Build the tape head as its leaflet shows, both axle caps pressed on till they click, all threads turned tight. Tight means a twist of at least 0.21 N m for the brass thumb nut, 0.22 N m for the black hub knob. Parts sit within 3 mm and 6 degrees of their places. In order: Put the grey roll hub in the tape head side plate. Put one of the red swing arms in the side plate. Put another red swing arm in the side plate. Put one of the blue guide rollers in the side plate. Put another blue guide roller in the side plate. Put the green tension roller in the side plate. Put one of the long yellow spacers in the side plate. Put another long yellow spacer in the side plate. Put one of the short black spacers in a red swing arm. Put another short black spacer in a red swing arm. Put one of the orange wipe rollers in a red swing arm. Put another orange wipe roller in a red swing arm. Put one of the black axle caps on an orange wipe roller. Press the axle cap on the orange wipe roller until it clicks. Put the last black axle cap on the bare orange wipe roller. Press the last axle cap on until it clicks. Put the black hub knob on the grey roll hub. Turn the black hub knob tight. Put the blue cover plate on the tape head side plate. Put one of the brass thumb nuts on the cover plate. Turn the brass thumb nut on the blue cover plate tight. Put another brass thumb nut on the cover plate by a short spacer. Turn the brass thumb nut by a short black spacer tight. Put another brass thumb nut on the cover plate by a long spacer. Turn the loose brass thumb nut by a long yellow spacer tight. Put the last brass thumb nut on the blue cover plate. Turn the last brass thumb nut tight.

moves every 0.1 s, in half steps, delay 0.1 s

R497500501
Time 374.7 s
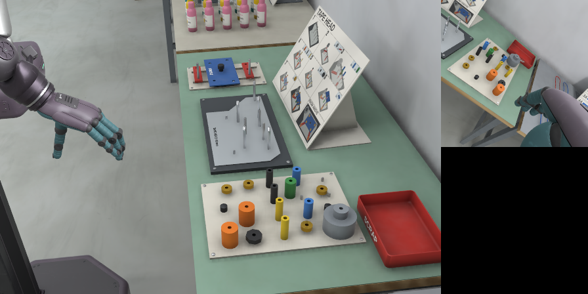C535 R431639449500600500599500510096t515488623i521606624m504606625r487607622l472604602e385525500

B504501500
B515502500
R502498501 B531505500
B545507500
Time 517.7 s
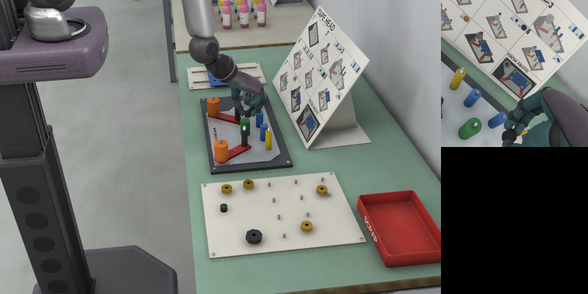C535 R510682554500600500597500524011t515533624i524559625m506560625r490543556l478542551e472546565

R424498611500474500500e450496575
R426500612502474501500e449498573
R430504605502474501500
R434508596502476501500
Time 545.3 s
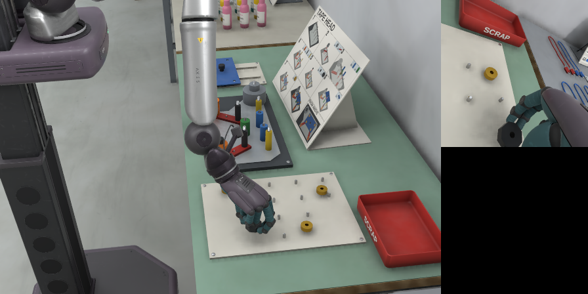C535 R511700462500600500588500452030t515523624i524568625m506568625r491540560l479540554e484571511

R505452630500460500500t501514497l500501498e501448578
R505458639500460500500t501516497i499492498m500492498r499501498e499452586
R504464641500462500500t501518496i499491498r499501499l500501499e496460587
R505468642500462500500t501519495i499490497m500491497l500501499e492462582
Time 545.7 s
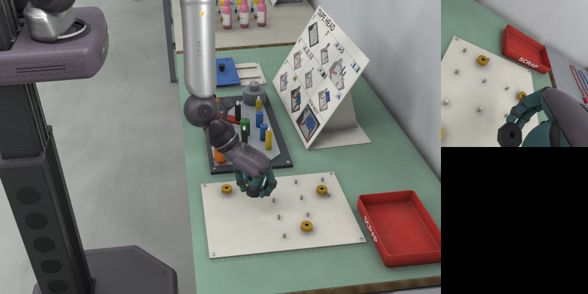C535 R512692484500600499596500473030t515523624i524568625m506568625r490541557l479541552e484562523

R505472642502462501500t501518495r500501499e490466578
R505476642503460499500t501517496i499491498r500502499e488468577
R505478642503460499500
R505480642500460500500
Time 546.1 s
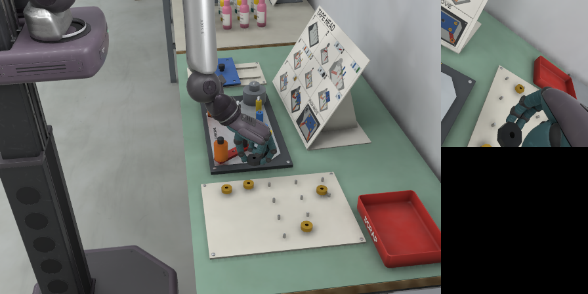C535 R513687508500600500600500496030t515524624i524568625m506568625r490543556l478542551e482555537

R505482643500462500500t501511497i499494498m500494498
R505482643500462500500t501511498i499494499
R505484643502462501500e475478568
R505484642502460501500i499494499
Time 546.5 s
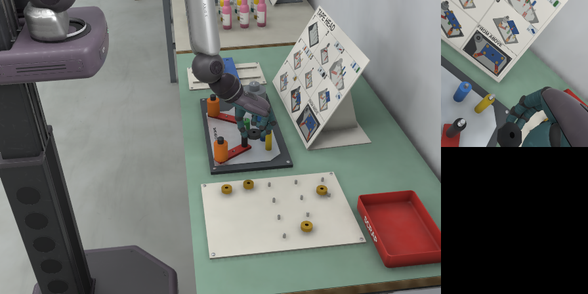C535 R515685529500600499599500515030t515523624i524568625m506568625r490543556l478542551e479551550

R506486644502460501500
R505488642500460500500
R505490643501462498500
R505490642501462498500
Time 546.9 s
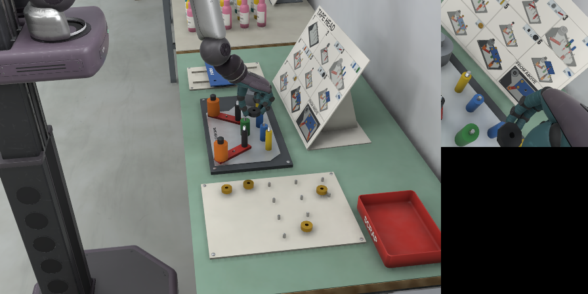C535 R516682556500600500591500540030t515523624i524568625m506568625r490543556l478542551e475547560

R505492643500462500500t501511498i499495499m500495499e478494540
R505492642502460501500e483500536
R505494642502460501500e488506530
R506496640503460499500e496510520
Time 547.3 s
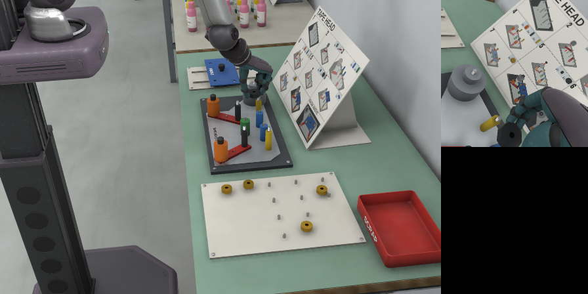C535 R518681581500600500580500560030t515523624i524568626m507568626r490543556l478542551e471546567

R505500634501462498500
R504502623500462500500m499495498
R504506602500468500500t501512497i499494498
R504510577500474500500m500494498
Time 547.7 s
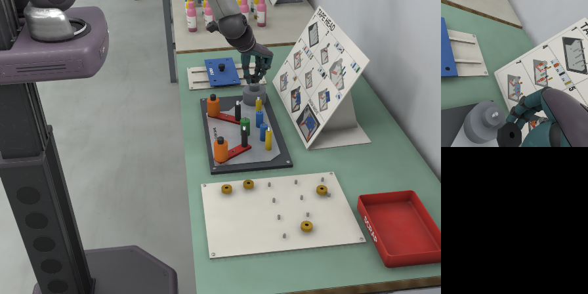C535 R519682604500600500564501577030t515523624i524568626m506568626r490543556l478542551e471549570

R501514544t502514497i499493498
R500512521503492499500t502516496i499491498m500493497
R497508505t501518496m500492497
R497502501
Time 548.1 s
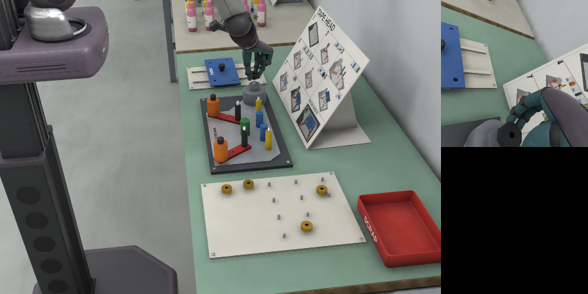C535 R519684612500600500557500582030t516523624i524568625m506568625r490543556l478542551e473552569

Rt501515497i499492498m500493498
Rt500512497i499493498m500495498
hold
Rt500511498i499494499
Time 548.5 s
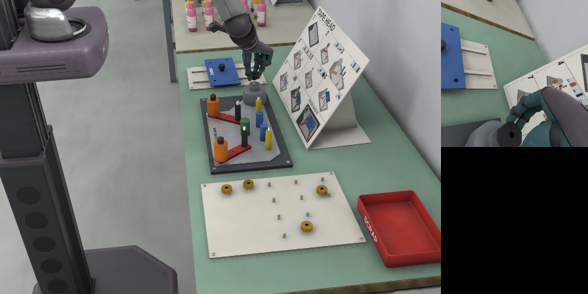C535 R519684612500600500557500582030t516523624i524568625m506568625r490543556l478542551e473553570

Rt501512498
Rt501513497
R498498495
hold
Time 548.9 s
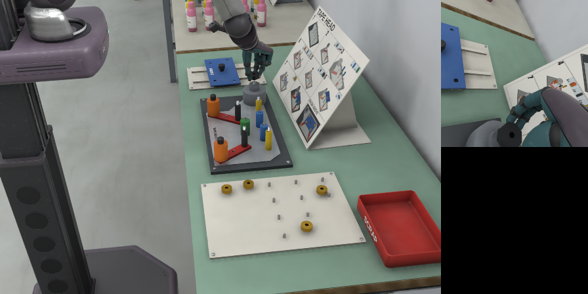C535 R519684612500600500557500582030t516523624i524568625m506568625r490543556l478542551e473553570

hold
Rt500511498i499493498
hold
hold
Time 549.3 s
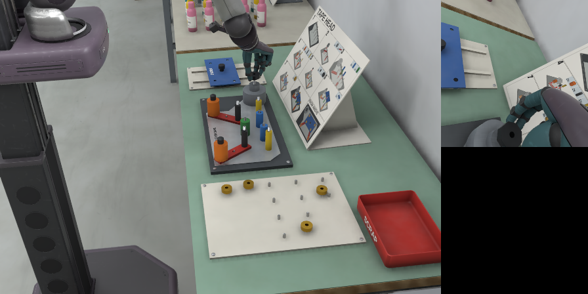C535 R519684611500600500557500582030t515523624i524568625m506568625r490543556l478542551e473553569

R498502499
R499506497502500501500t501513497m500495499
R499510497
R499512497
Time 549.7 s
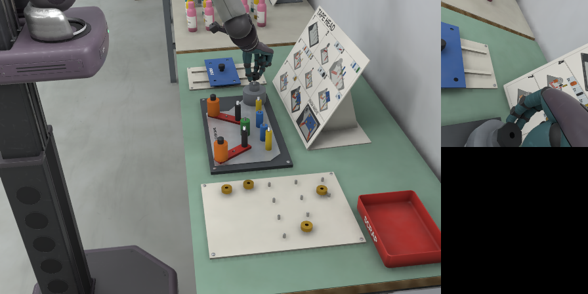C535 R519685612500600501557500582030t515523624i524568625m506568625r490543556l478542551e474554569

R498512499
R498512499500504500500
R498508499499526502500e471508557
R496504498499552502500e434504610
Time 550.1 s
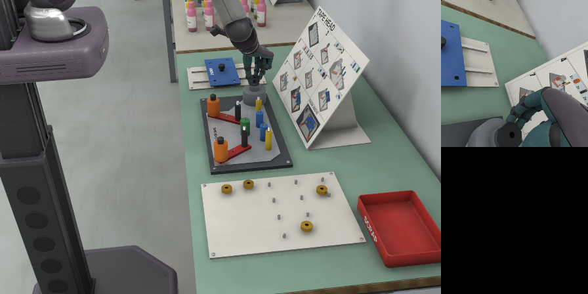C535 R520687612499600501558500582030t515523624i524568625m506568625r490543556l478542551e474556570

R496502498499572502500m500494498e405510642
R498500499498566499500t502515497i499492498m500493498
R499500497499544497500t503517496i499491498m500491497
Rt504519495
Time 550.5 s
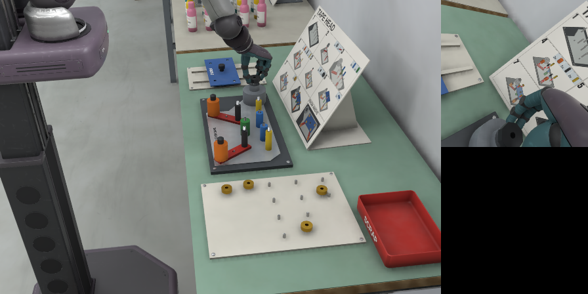C535 R519687612498600501582501557030t514523624i524568625m506568625r490543556l478542551e463556588

hold
hold
Rt503518496
Rt502513497i499493498m499494498
Rt501504499i500498499m500498499
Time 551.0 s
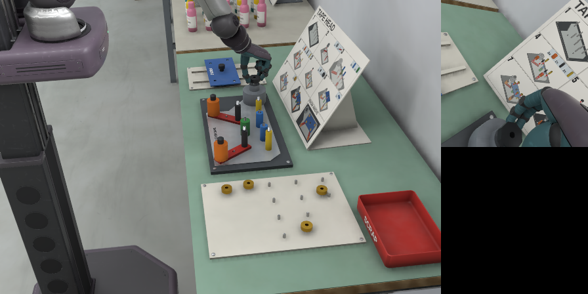C535 R520688612499600501585500552030t515523624i524568625m507568625r490543556l478542551e459557592

Rt500499500i500501500m500501500
Rt500497500i500503500m501503500
Rt500496500i500505500m500505500
Rt500492500i500510500m500511500r500498503l500499501
Rt500495500i500508500m500508500r500497504l501498505
Rr500499505l500499504
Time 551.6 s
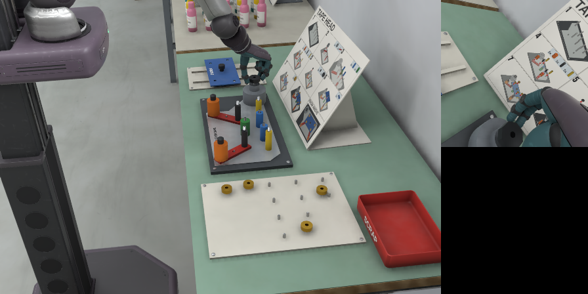C535 R520688612499600501585500552041t515518624i524574625m507574625r490543556l478541551e459557593

R499498502r500499503l500499503
R502494517r500500502l500500502
R507492533498500499500i499500500r500500502
R513492548r500500502l501500502
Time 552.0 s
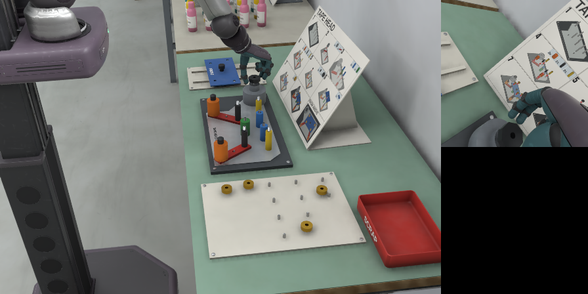C535 R520688612499600501585500552049t515515624i524579625m507579625r490541561l478540556e459557593

R523496551r500500502
R540498540t500502500r500500502l500500502
R558498520t501505500r500500502
R560498485t499507500r500500502
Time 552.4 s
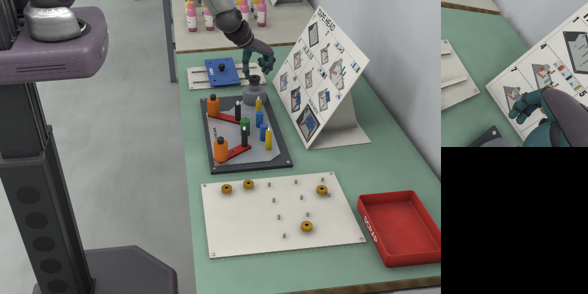C535 R523687620499600500585501552053t516511624i523579625m507579625r490541564l479540558e459559593

R550498454
R520498433t495504500l501499501
R488500430t493500500
R457500449t494496500
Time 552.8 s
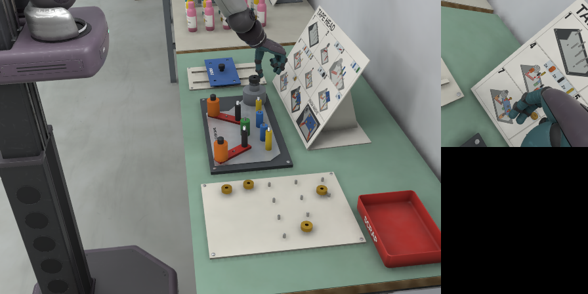C535 R532687617500600500585500552043t518521624i523579625m507579625r490541566l478539559e467560585

R441502475t496493500
R440502511t500491501
R451500537t503491501
R475500555t506493501
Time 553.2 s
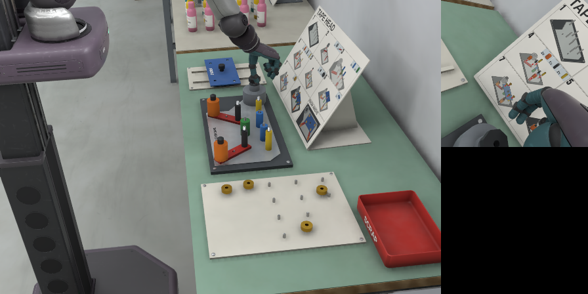C535 R525687611500600500585500552045t508519623i523579625m507579625r490541566l479539560e463557588

R503500558t509499501
R534500543t509504501
R555498520t506507500
R559498484t503508500
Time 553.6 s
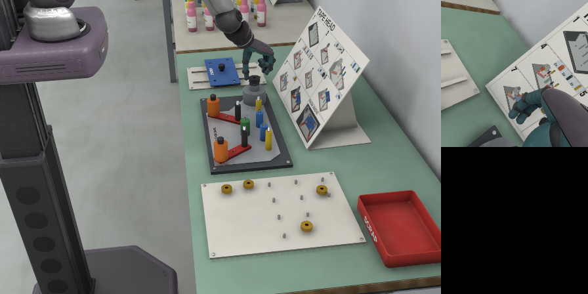C535 R523687621500600500585500552056t516508625i523579625m507579625r490541566l479539560e460559592

R549496456t499507499
R521496436t495506500e522496471
R489498433t493501500e501490494
R457502449t492496500e477488522
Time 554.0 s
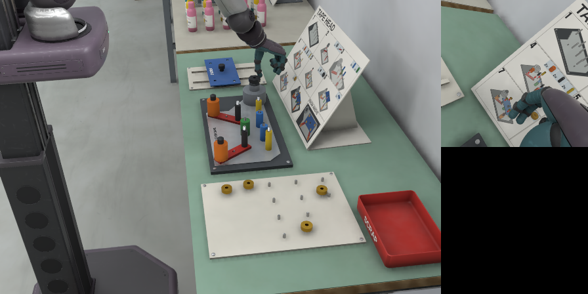C535 R532687617500600500585500552043t522521624i523579625m507579625r490541566l479539560e467560584

R439504474t494492500e465490536
R438502510t497489501e457494545
R448500538t501489501e456500547
R474498556t505492501e473508533
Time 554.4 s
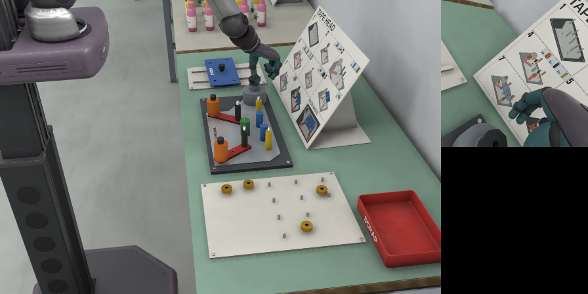C535 R525687611500600500585500552045t509519623i523579625m507579625r490541566l479539560e463558589

R500500559t508498501e491514516
R534500543t508503501e519518490
R554500522t506507501e538518468
R559498487t503510500e549512451
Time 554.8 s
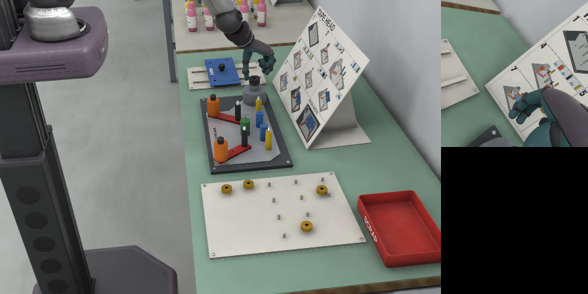C535 R523688620500600500585501552058t515506624i523579625m507579625r490541566l479539560e460559592

R549498456t499511500e546504448
R519496435t495509499e527492462
R488498430t493503500e506486485
R457500449t492497500e483486514
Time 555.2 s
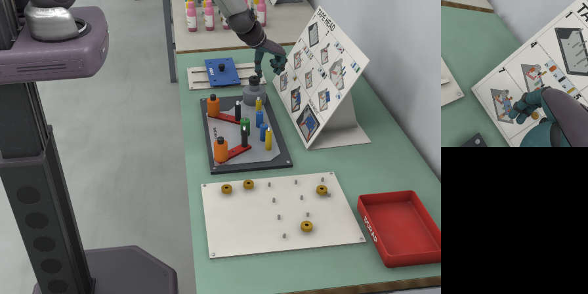C535 R532687617500600500586500552043t522521624i523579625m507579625r490541566l479539560e467560585

R441502475t493492501e469490533
R437502511t497489501e459496546
R448502538t501489501e456500547
R472500556t505491501e469508536
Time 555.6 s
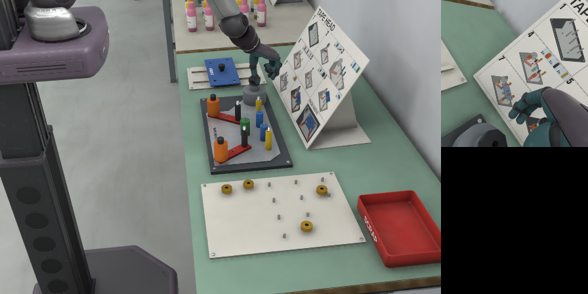C535 R525688611500600500585500552044t508520624i523579625m507579625r490541566l479539560e463558588

R502500560t509497500e491516518
R533498545t509503500e516516491
R554498522t507507500e539516466
R559498484t503509500e549512451
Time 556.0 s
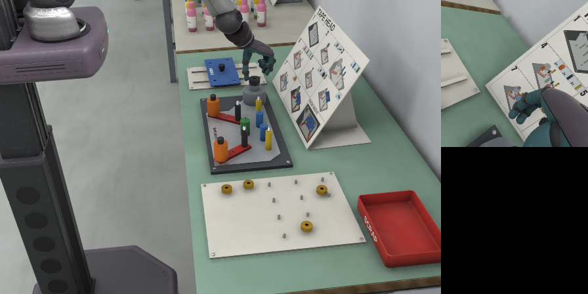C535 R523688620500600500585501552058t515506624i523579625m507579625r490541566l479539560e460559592

R549498456t499507500e546504448
R519498435t495507500e527492462
R489498433e507486483
R457500449t492497501e484486512
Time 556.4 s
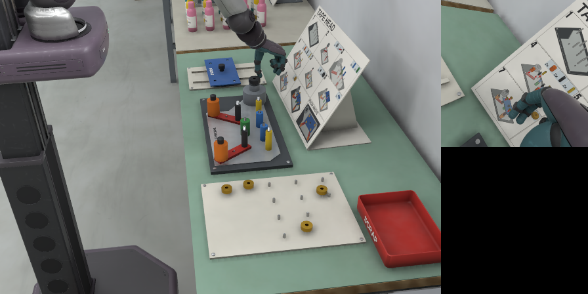C535 R532688617500600500586500552043t522521624i523579625m507579625r490541566l479539560e467560585

R441502475t493492501e467486532
R438502510t496489501e457492545
R447502540t500489501e456500549
R471500557t505492501e468508538
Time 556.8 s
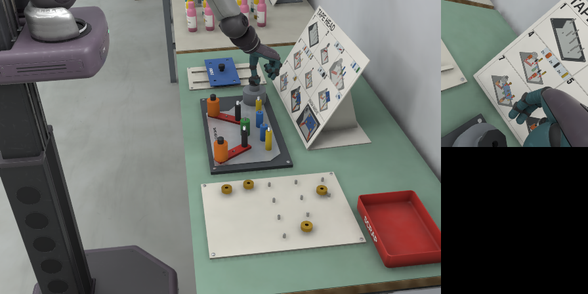C535 R525688611500600500585500552044t509519624i523579625m507579625r490541566l479539560e463558588

R492500557t508497501e483512523
R489498528t509503500e484504517
R471498491t507507500e480494516
R471500457t503506500e489492508
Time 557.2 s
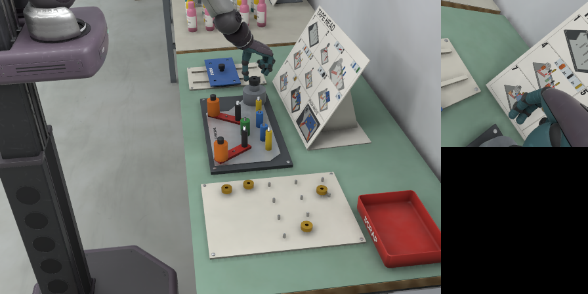C535 R522688620500600500585500552055t514508625i523579625m507579625r490541566l479539560e459559593

R485502444t499504500e506496494
R500504454e514500487
Re512504491
hold
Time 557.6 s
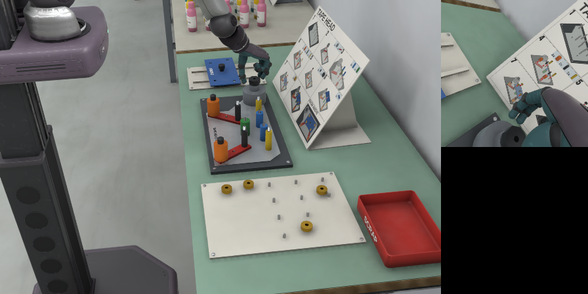C535 R519688613500600500585500552049t516515624i523579625m507579625r490541566l479539560e459558593

hold
hold
hold
R517496482
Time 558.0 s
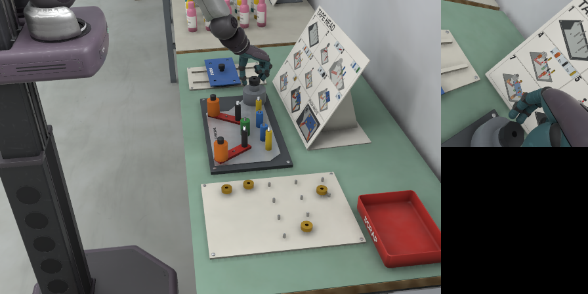C535 R519689612500600500585500552049t515515624i523579625m507579625r490541566l479539560e459558593

R537494470
R557494478
R556494501
R522496514
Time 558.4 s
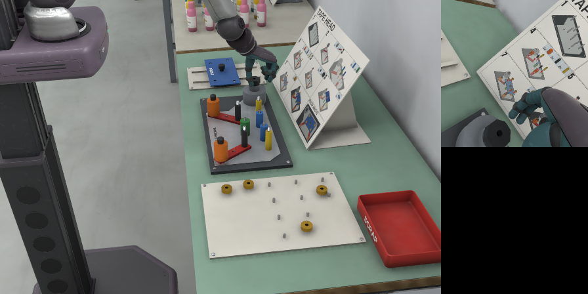C535 R525688609500600500585500552049t515515624i523579625m507579625r490541566l479539560e463558588

R481498515
R454498525
R454498543
R476498557t504501500
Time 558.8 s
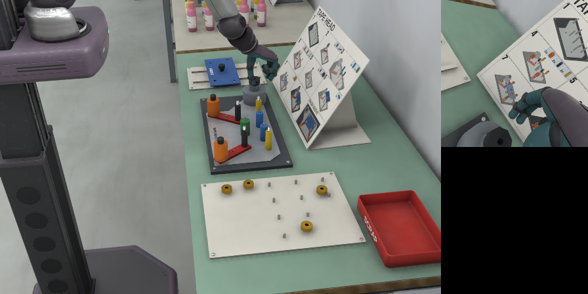C535 R523688612500600500585501552050t511514624i523579625m507579625r490541566l479539560e463558588

R496498557t506504500
R489498528t506506500
R477498488t504509500
R489498440t500503500
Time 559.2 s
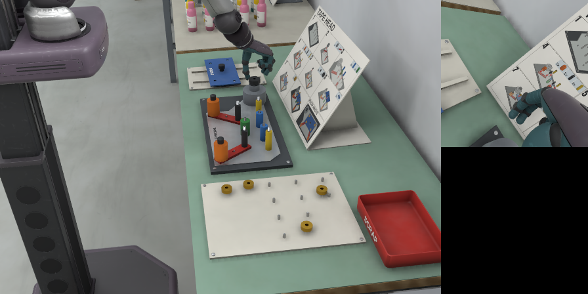C535 R521688620499600500585501552049t517515624i523579625m507579625r490541566l479539560e459559593

R522496417t498500500
R554498438
R559498479t498499500
R525498509
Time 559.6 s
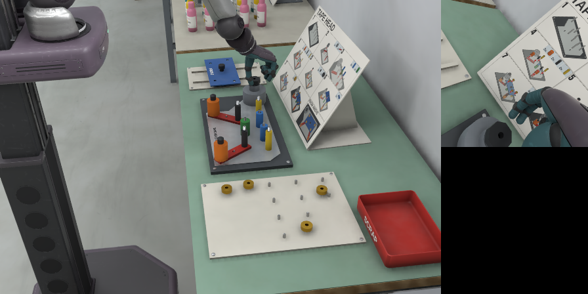C535 R525688609500600500585500552048t515516624i523579625m507579625r490541566l479539560e463558588

R483498516
R454498525e458500548
R452498542e453504554
R473498558t506499500
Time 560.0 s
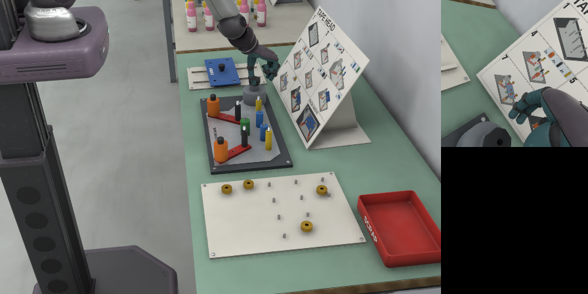C535 R524688612500600500585500552049t508515624i523579625m507579625r490541566l479539560e464558588

R493498560t511501501
R488496530t510506500
R473498490t506508500
R470500454t501504500
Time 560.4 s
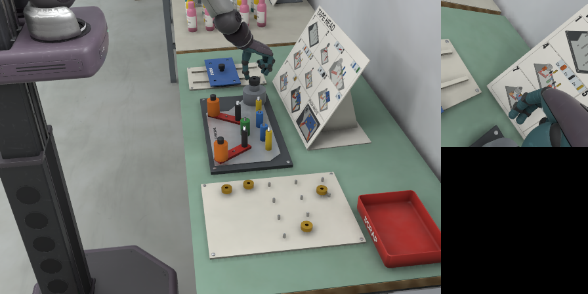C535 R521688620500600500585501552049t518514624i523579625m507579625r490541566l479539560e459559593

R486500442501496498500t497500500
R500502454500472500500t496499500
R503502474500444500500
R501500489500424500500
